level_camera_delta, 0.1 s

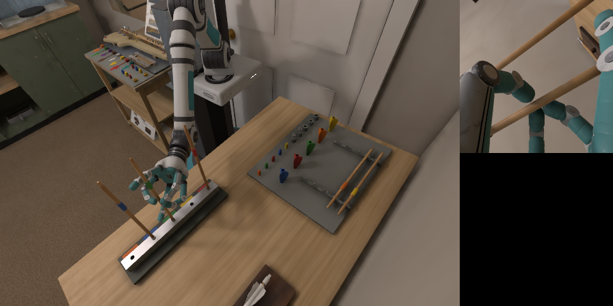R -253 544 295, -16 2 -99, 99 0 -16, 15, tips 0 -17 131, 92 -30 144, 9 12 131, -9 12 131, -92 -30 144. Base. Camera 718, -9 76 64, 99 11 0

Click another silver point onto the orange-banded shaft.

R500500500500500500502t500500501i513495491m501501501r499501501l484495489 B500500500
